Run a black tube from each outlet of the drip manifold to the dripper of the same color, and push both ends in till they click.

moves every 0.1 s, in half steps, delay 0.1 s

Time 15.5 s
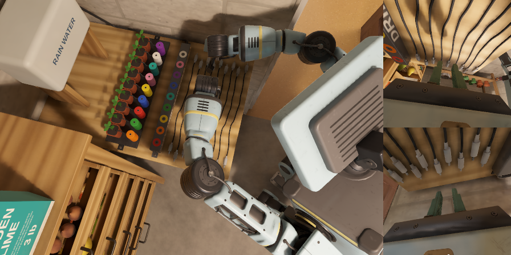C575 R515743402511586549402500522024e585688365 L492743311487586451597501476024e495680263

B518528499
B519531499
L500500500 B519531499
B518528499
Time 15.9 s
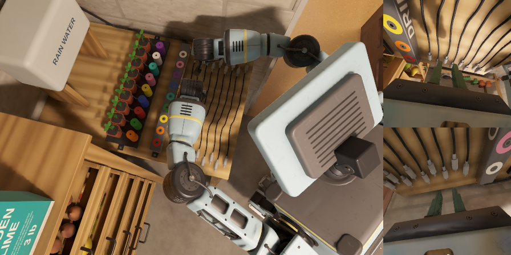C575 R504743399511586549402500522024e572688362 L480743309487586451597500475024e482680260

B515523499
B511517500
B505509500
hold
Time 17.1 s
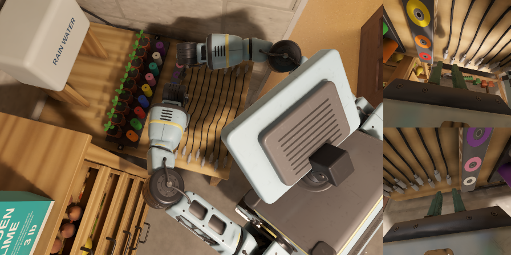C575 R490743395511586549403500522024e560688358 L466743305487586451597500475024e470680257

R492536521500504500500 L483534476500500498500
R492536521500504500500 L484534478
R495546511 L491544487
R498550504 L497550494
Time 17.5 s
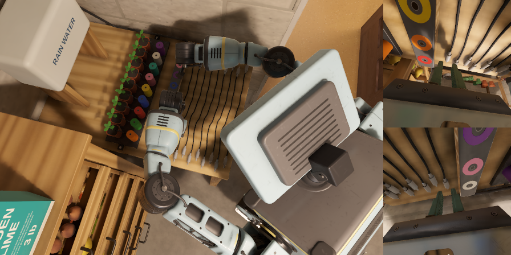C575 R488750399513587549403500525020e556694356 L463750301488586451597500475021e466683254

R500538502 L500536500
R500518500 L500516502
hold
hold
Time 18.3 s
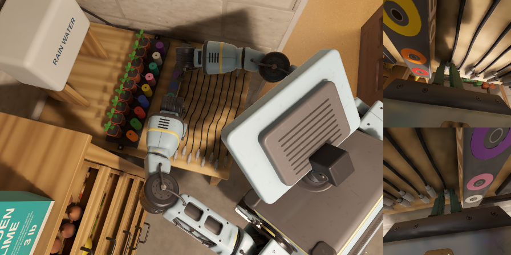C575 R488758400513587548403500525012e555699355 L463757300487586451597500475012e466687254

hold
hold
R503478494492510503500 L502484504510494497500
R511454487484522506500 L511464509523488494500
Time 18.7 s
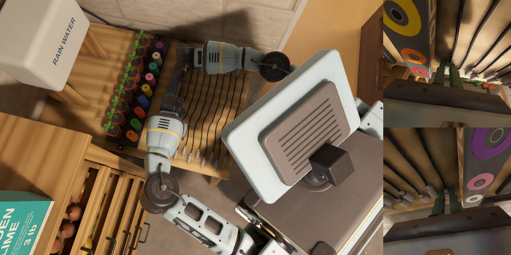C575 R488757400513587547403500526012e555699355 L463757300488587452597500476012e466687254

R530430479481532508500 L525448514535484492500
R551422469481536508500 L542446516544480494500
R571420465483536508500 L554452519548476495500e481466430
R581424462486534505500 L560462520550476495500e485470433
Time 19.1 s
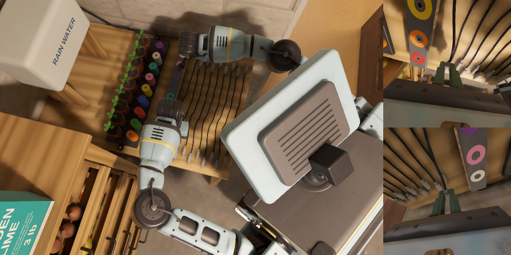C575 R496743394516593532412499547012e561690360 L469746303497597477599501489012e462681244

R585426461487536507500 L565468526552474497500
R582428460487542509500 L568470533556472500500
R555432468483552516500 L555468549559472502500
R514446482478560522500e535478513 L536472563555474505500
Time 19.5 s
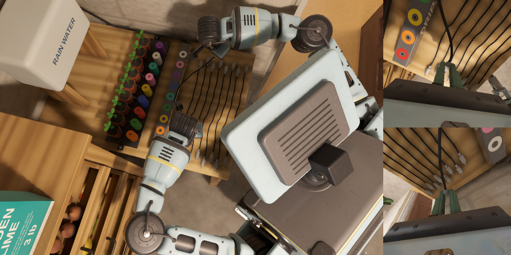C575 R513727386516597518429499570012e579678371 L483739310498599516600501508012e459676230

R470464499477562530500 L512476575549476507500
R437480512482562536500 L492480579541480508500
R414494521486562540500 L476484581537484508500
R398500526490558543500 L468486582531486509500
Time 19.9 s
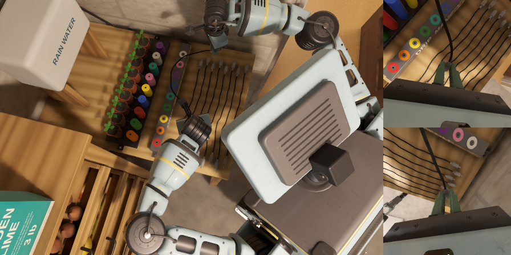C575 R505720387496600499469500595012e582677373 L485734326488587547597500525012e459674230

R391504531495556547500 L464488582529486509500e508510537
R389506533499556548500 L462490584529486509500e510510541
R391506537505552552500 L463492588529488511500e511518547
R391506539512546557500 L463494592529488513500e511526551
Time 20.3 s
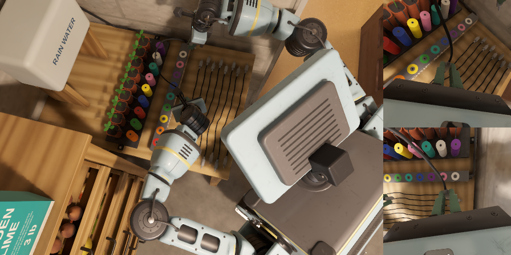C575 R482720393464593504511500599012e576681370 L477731344477574563594499534012e461677238

R400512546516538563500 L467502596527490513500e514538559
R409516549521528566500 L472510597527492511500e519544564
R420524548522518560500 L473522593525494512500e520548560
R430532539519510548500 L474532583521494510500
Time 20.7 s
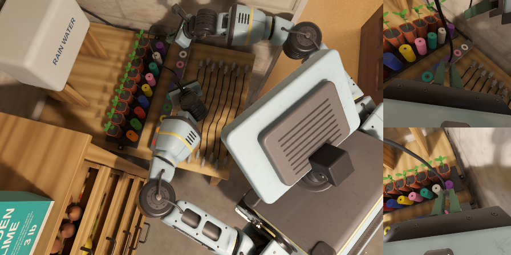C575 R464722402434571525535500594012e575687371 L472731362468560574592499540012e464684250

R442534526513506533500 L478534563515494507500
R459530516510504517500 L482530542509496505500
R479518508507502507500 L488518521
hold
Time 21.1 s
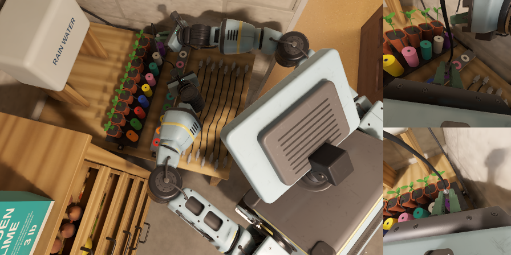C575 R451729409421549536541500591012e570696369 L467738376463549579590500543012e468694260

hold
R500500500500500500500
hold
hold
R500500498
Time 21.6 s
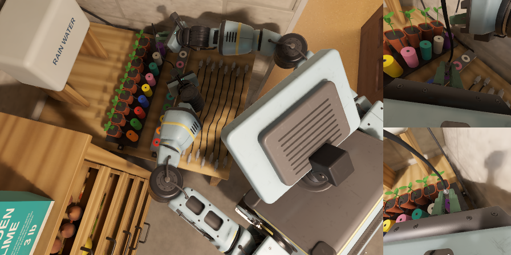C575 R451730410420548536541500591012e569697368 L467739377462549579590500543012e469695261

hold
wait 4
L498498500
hold
hold
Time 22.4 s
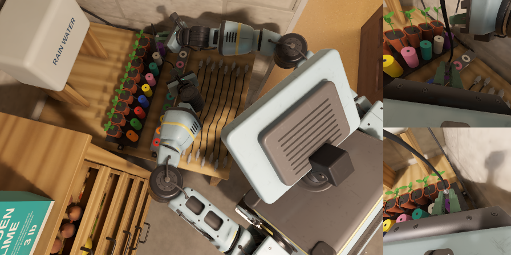C575 R451730409420548536541500591012e569697368 L466738377462549579590500543012e469695261

hold
R502504496 L508504501498500498500
R503508492500500502500 L512508503494500499500
R503510494 L510510503
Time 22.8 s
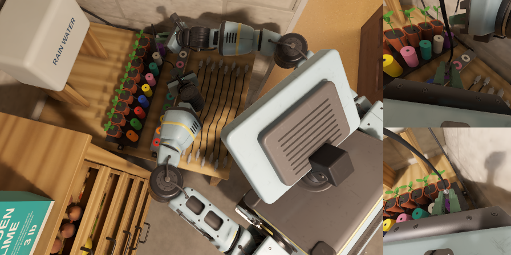C575 R451730409420548536541500591012e569697369 L467739377463550578590500543012e469695261

R502510498 L504512502
R500512498 L498518502
R500512498 L498520504500500498500
R498516500 L500530502498500498500
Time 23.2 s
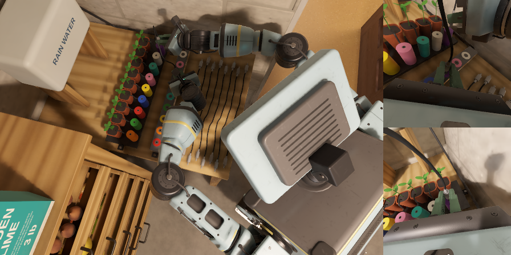C575 R451732408420548536541500591012e570698369 L468741377463551577590500543012e470696262

R496518502 L502536500494500497500e505510506
R496524500 L500550498491500495500e507508509
R498526502500500496500 L500552498489500495500e507512509
R500534502497500494500 L500554498
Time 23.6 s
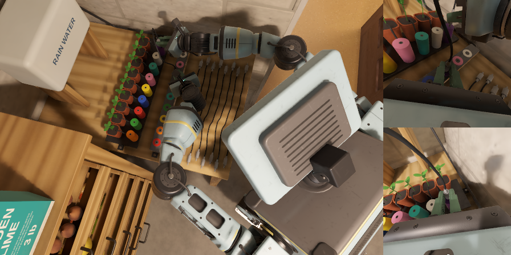C575 R451735408419547536541500591012e569700369 L468745378463552577590500543012e470697263

R498542502495500490500 L500550498
R498548502495500488500 L500532498491500495500
R500558502495500486500 L500520498494500497500
R500556500 L500516498496500496500
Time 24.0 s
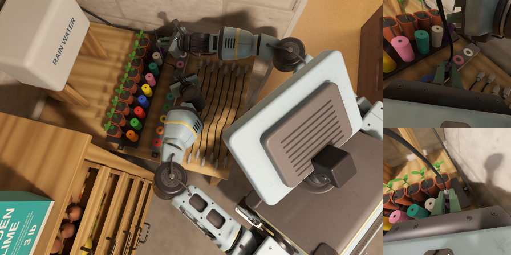C575 R451737408420549536541500591012e568701368 L468746378463552577590500543012e471698264

R502546500 L500510500496500498500
R502526502500502496500 L500504500498500498500
R502506500500502502500 L500498500500500500500
R502502500e504488504
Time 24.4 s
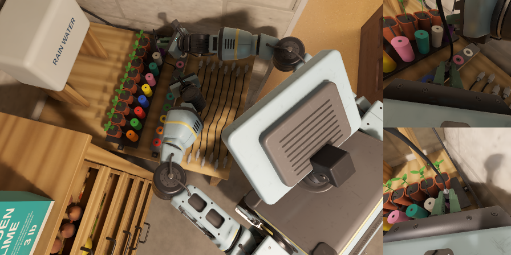C575 R451737408420548536541500591012e568701368 L468746378463552577590500543012e470698263

R500500500500500500500 L500496498
hold
hold
R500500500500500500512 L500496498500500500512
hold
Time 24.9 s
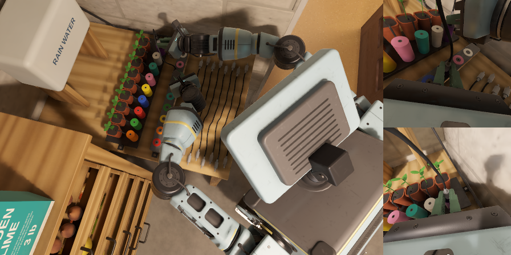C575 R451737408420547536541500591012e569700369 L468746378463552577590500543012e470698263

hold
L500504500500500500500
R504500498500500498500 L500502498
R519490492 L507492485
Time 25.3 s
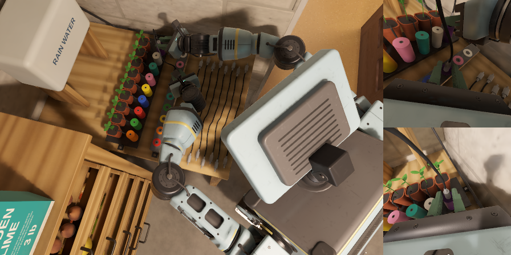C575 R451737408420547536541500591024e569700369 L468745377463552577590500543024e470698263

R536474482497502494500 L515478466498502500500
R551460469492504483500 L522462443494506497500e476454458
R556448456487504469500 L527452427487512493500
R553448448479500452500 L526450417479516492500
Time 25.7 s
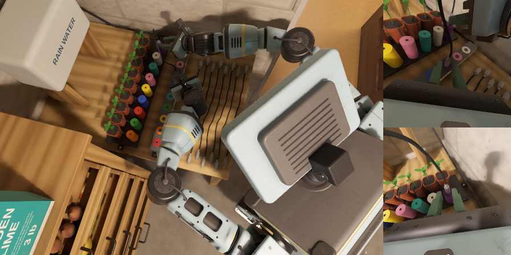C575 R458733404423553536543500590024e575693373 L471741371465553577591500541024e467693258

R544454441474492442500 L523454413473520491500
R545468429478470444500 L520466416467522489500e490432437
R549480427483450453500 L516480420465522487500e495446446
R552492434490438463500 L515490428463520490500
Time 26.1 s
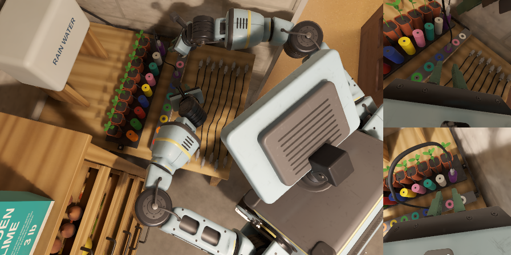C575 R468723392446582521535499594024e574682369 L476731352479569570596501529024e462679244

R551504445495434468500 L511500433463518492500
R550512455499432470500 L505502433463518492500
R547518467503434468500 L501506430463516494500
R548526481507436465500 L499508428459518494500
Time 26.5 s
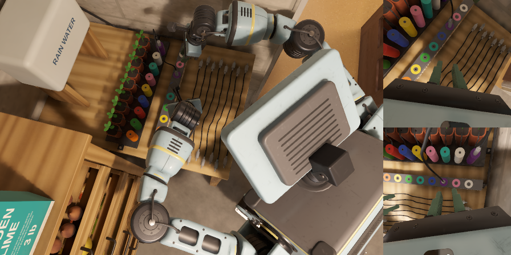C575 R479723380464593497489499599024e574682369 L478730337492585551599500515024e461674236

R548532493512440463500 L497510426459518496500
R543534506518442462500 L493512426458518498500
R540536514522442464500 L486516423458518498500
R530538523527444467500 L482522423458518500500
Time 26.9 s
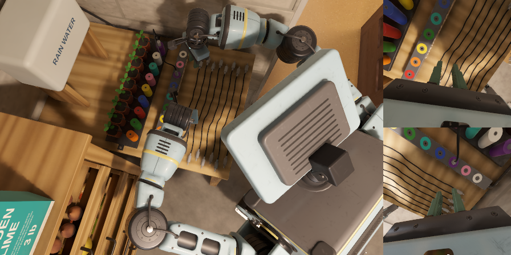C575 R489729378493600496446499584024e568684365 L478732321499597525600500502024e461674234

R522542534531442471500 L478528420456518502500e502496502
R510542541533442473500 L472532418454520505500
R503544546536446476500 L468536421456520504500
R498546540534450482500 L471544433462518506500
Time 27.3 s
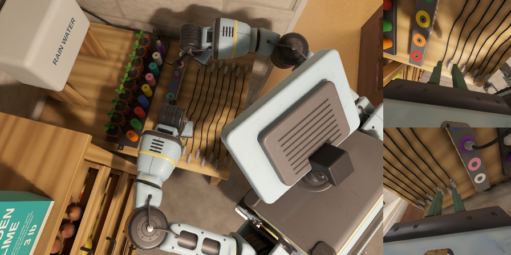C575 R494738385512597520416500554024e563686361 L473738305499600493599500488024e461673233

R497546532529458489500 L479546450469514507500
R498540520523470494500 L489540471477510506500
R499534510516480496500 L495532486484508504500
R500520502508488497500 L497520494490504501500
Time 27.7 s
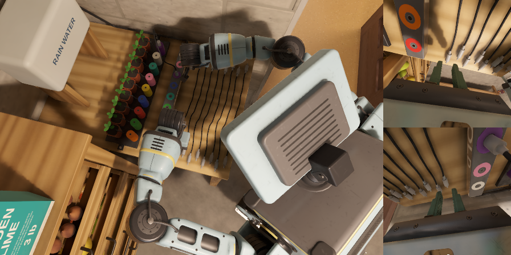C575 R494747392512589545403500526024e563688362 L468747293493595470597500477024e460677236

R500506500504496500500
hold
hold
hold
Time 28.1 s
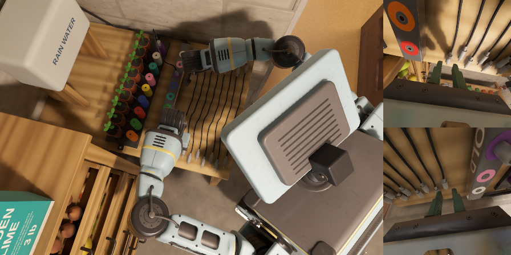C575 R493750392510586549402500521024e563689362 L468750293492594466597500476024e461678238

R500514502500506500497 L500512502500500500496
R502528502500508500500 L502524502
R502536500500506500500 L502532502
R500530502 L502530500
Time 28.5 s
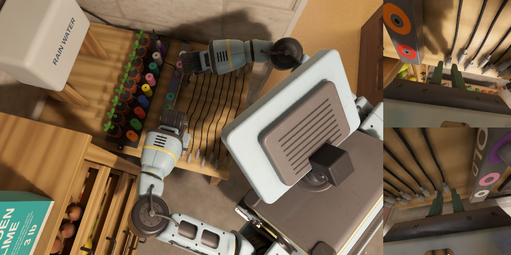C575 R494753392512587549403500524021e563691362 L468753293492594466597500476020e460680239

R500522500 L502522500
R500512500 L500512500
hold
hold
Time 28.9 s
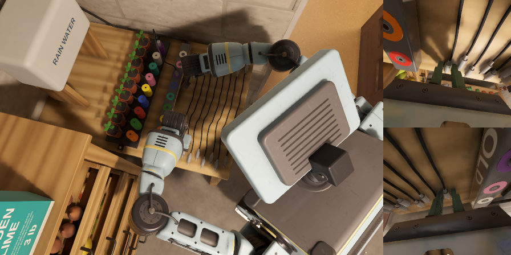C575 R494758392512586549403500525021e562693362 L468757293492594466597500476020e460682240

R500500500498500500479 L500500500502500500480
hold
R500500500500500500500
hold
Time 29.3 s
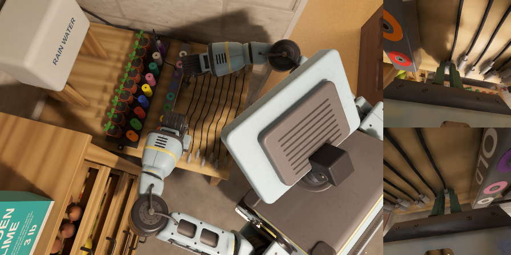C575 R494757392512587548403500525012e562694362 L468757293492594467597500476012e460682240

hold
hold
R504478496492512501500 L501480506510496499500e501482488
R507454491484524504500 L499456514520490496500
R519428488481540508500 L499434526533486493500
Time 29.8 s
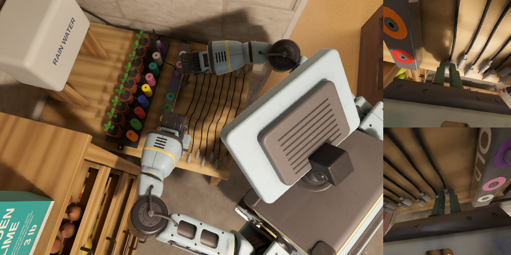C575 R494755392515589544405500531012e562693362 L468754294493596471597500478012e460681238

R531416487479554512500 L498424538543482492500
R545406485479562514500 L495416551552478493500
R557402484483568512500 L492414557556476494500
R563400486487572513500 L490416563558474498500
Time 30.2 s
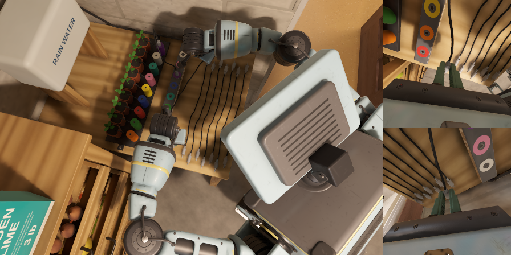C575 R502736389519595523425499566012e566685364 L467738303500600504600500492012e458676227

R559408486489572515500 L491422565556476500500e500488458
R547420487490572517500 L489430567553478503500e501490472
R531436487490570521500 L487440568549480503500e503492486
R511452487493568527500 L487452570543482504500
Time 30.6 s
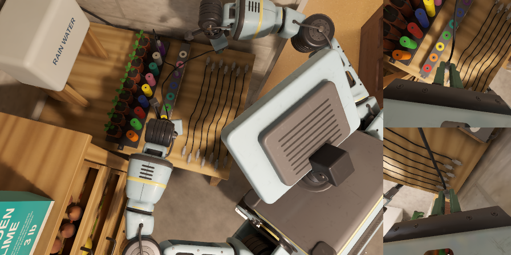C575 R513717386515599506469499595012e578676370 L465721317496590543600500509012e458674218

R497464488497568530500 L485458570539484506500
R483478490501568532500 L485466572533486507500
R469488489506566536500 L485474572529488507500
R455498488510564537500 L483482572527488505500
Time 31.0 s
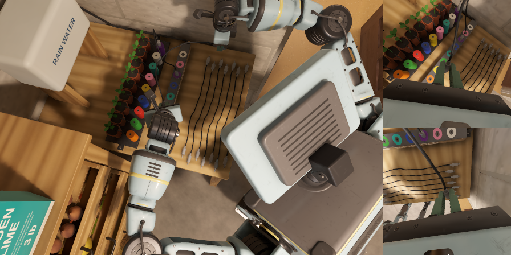C575 R512711384496600501513499599012e589672374 L462713330488577562598500520012e458673220

R447506489514562537500 L483486572525490506500
R439514492520562538500 L481492574523492506500e509500545
R433520495526560538500 L482494578521492508500e512504555
R428528501534554537500 L479500589523490508500e513516567
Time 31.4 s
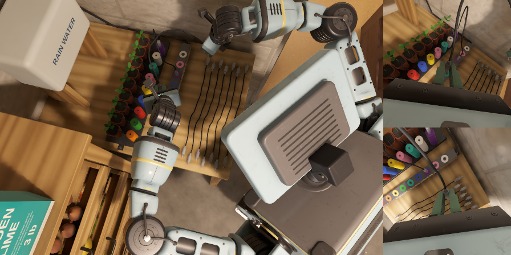C575 R499712381471593523561500579012e592671375 L458709348479563575596500528012e460673229

R425536512540544538500 L474510601525488508500
R433544531540516540500 L471522609525486510500
R449554549538488536500 L471536611523488510500
R468558564529460531500e544548542 L476546603519490508500
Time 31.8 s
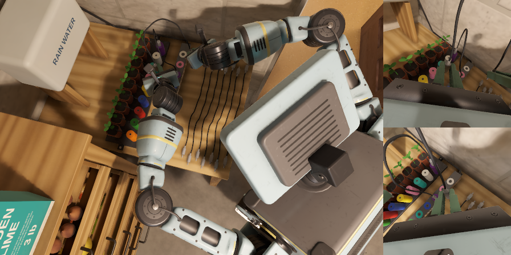C575 R484720385455572553577500564012e584671371 L453712369469548582593500536012e463679246

R483560568521442526500e568560553 L477550589517490508500
R486558564516444520500e559566546 L476550579515492507500
R480556556512456519500e535564531 L475550573511494505500
R476548541507474513500 L477542555509494505500
